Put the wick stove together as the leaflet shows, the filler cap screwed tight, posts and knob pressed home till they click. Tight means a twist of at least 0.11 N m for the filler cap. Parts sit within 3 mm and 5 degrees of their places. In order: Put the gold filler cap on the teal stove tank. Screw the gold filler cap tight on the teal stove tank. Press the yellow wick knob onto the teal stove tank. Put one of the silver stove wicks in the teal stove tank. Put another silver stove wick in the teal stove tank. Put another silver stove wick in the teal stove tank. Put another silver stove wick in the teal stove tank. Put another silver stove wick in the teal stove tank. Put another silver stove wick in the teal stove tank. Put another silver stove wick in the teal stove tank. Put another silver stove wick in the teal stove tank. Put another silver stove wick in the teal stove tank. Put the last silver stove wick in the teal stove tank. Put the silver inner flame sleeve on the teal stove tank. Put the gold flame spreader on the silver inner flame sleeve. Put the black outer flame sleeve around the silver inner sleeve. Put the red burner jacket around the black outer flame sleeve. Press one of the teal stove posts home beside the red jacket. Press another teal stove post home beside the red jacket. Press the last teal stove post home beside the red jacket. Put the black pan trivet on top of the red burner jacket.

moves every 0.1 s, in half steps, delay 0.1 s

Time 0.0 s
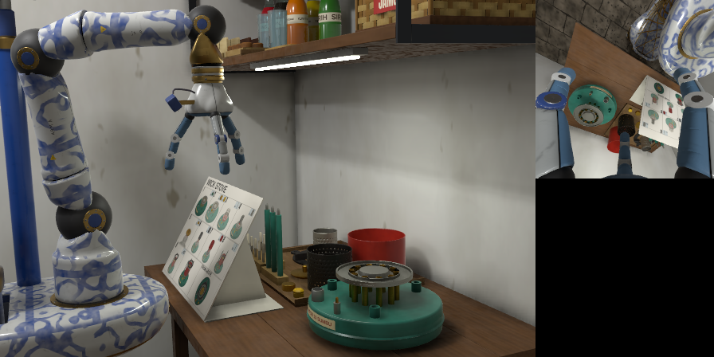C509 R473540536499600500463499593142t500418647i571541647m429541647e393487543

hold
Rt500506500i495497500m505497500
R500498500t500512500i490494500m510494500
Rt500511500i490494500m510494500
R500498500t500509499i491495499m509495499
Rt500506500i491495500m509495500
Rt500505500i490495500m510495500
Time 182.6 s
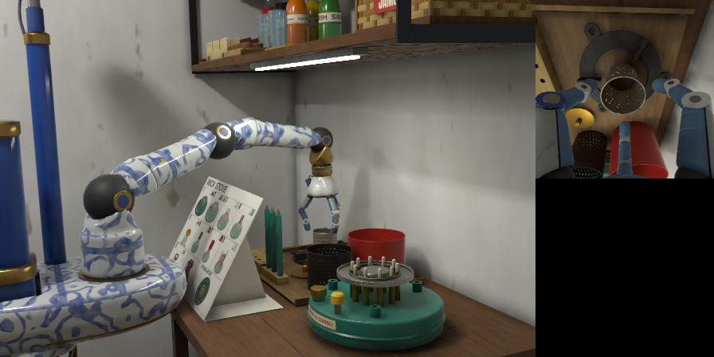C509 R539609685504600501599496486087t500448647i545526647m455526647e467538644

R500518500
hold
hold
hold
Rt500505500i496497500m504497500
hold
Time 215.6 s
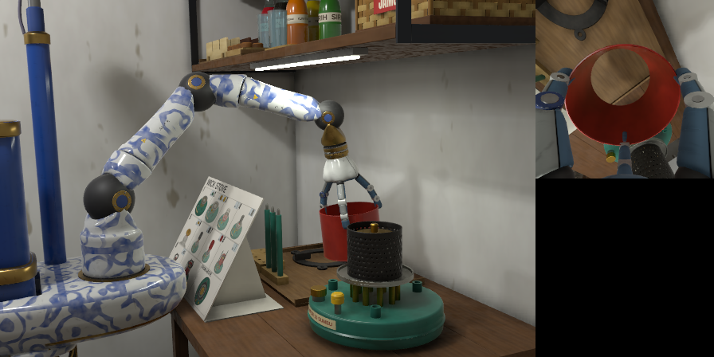C509 R545582623520598509574490433142t500418646i570541647m431539647e454501623

R430442428499474490500
R436442425499472490500
R440442419499472490500i473483507m524488506
R447442415497472490500
R451444414497474490500
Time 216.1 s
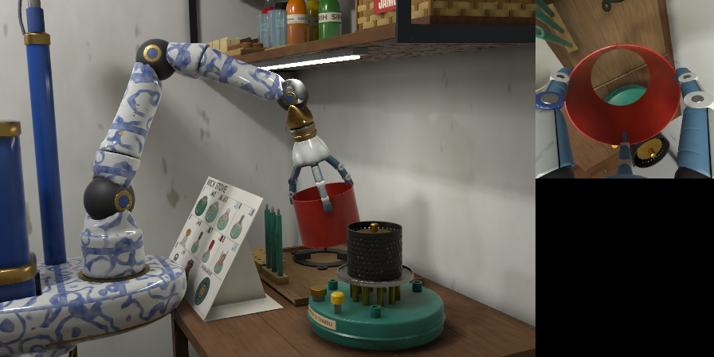C509 R529568603528595514587481454142t500418646i571540647m432539647e434485604

R455446408497474490500
R460448404497474490500
R468450399497474492500
R474456398497476494500
R483464392497478494500
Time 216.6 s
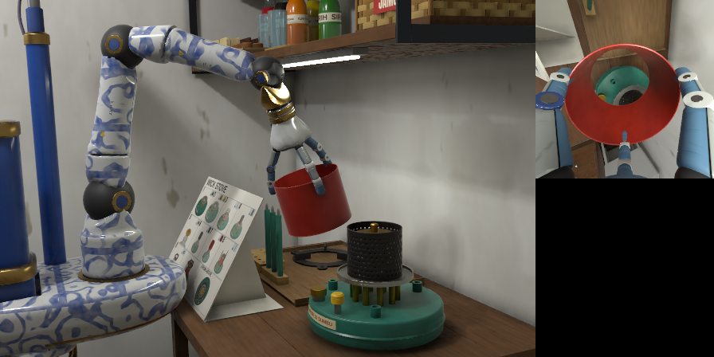C509 R520555578532593520593473476142t500418646i571540647m432539647e423481588

R489470389497480494500
R501484390496484496500
R515496395496486496500
R531510418
R538516447498496498500
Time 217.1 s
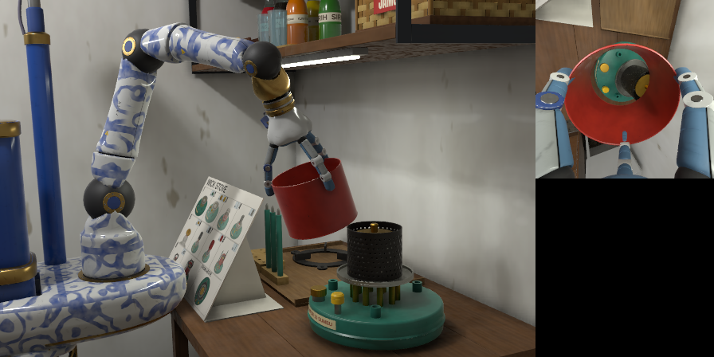C509 R522552552533591523594468490142t500418646i571540647m432539647e439485589

R528512476t501517504m524489505
R511504493t501517504e520508506
Rt501517504e505502506
Rt501517505i472484506
R502498500t502517505
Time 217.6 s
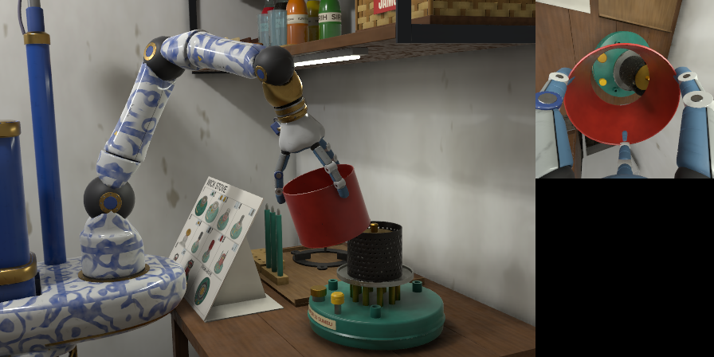C509 R525554549533591523594468491142t500418645i571539647m432539647e446488590

R512498503500500498500t502517505
R525502508502500496500t502517505
R537504513502500496500t502518505m523490505
R543502516500500496500t502518505
R545502518500500496500t502518505
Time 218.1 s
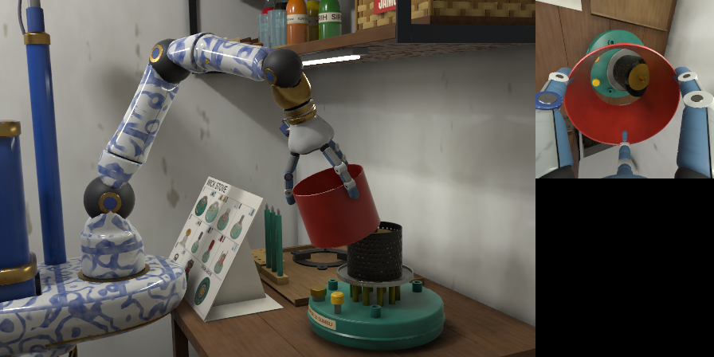C509 R533555551535590524594466491142t500418645i571539647m432539647e450490590

R545506516502500496500t502518505
R543508516502500496500t502518505
R543514518500500496500t502518505
R537522515498500500500t502518505
R531530513498500504500t502518505m522490505
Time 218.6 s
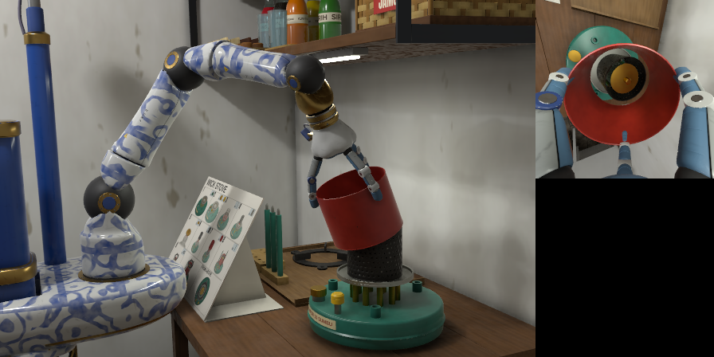C509 R544558556537590524593465491142t500418645i571539647m432539647e458495591

R527536510497502512500t502518505
R525538510495500516500t502518505
R527540510492500519500t502518505
R527538510490500523500t503518505
R525536510488500525500t503518505
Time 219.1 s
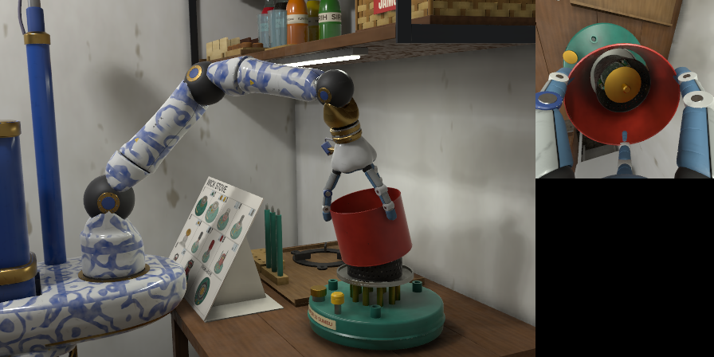C509 R551569558522596518598479492142t500418646i571539647m432539647e470505592

R523532510490500527500t503518505
R517520507492500521500t503518505
R510510503493500515500t503518505m521490505
R504502502t503518505
R500500502500500502500t503518505
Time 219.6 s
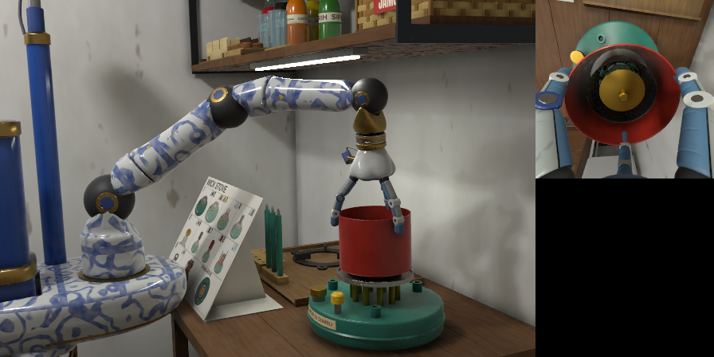C509 R554574560505599511600496493142t500418646i571540647m432539647e479516590

R500498500t503518505
Rt503518505
Rt503518505
Rt503518505
R498504500t503518505
R496512500t503518505
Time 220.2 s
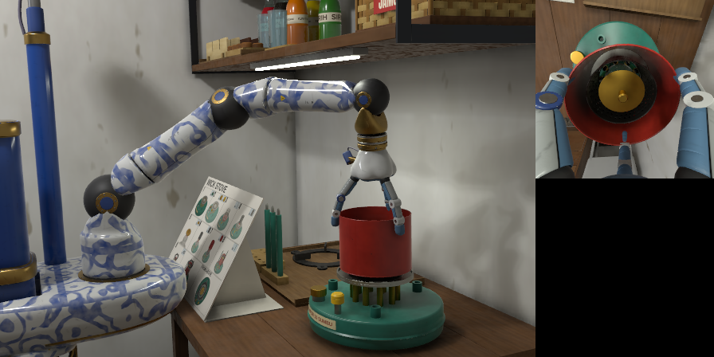C509 R554575560505599512600496493142t500418646i570540647m432539647e479516590

R496516500t503518505
R498512500t503518505e505508508
R500506500t503518505m521491506e505508506
Rt503518505e504504502
Rt503518505
